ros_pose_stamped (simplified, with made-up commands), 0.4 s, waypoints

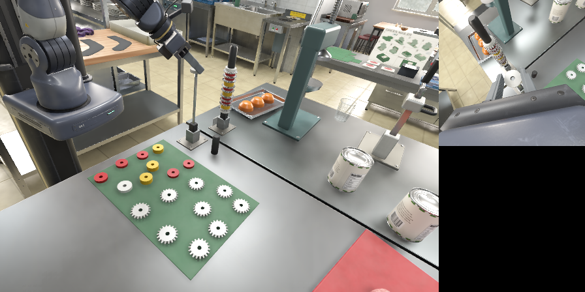R 494 161 271, 44 56 -71, 79 -61 1, 36. Base. Camera 859 -420 512, -32 73 -61, 87 48 11
pose: {position: {x: 0.4938, y: 0.1610, z: 0.2709}, orientation: {x: -0.828, y: -0.409, z: -0.346, w: 0.167}}
gripper: {position: 0.0365}
base: {forward: 0.0000, left: 0.0000, turn_left: 0.000}

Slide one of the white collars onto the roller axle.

pose: {position: {x: 0.4933, y: 0.1605, z: 0.1567}, orientation: {x: -0.828, y: -0.409, z: -0.346, w: 0.167}}
gripper: {position: 0.0326}
base: {forward: -0.0001, left: 0.0000, turn_left: 0.000}
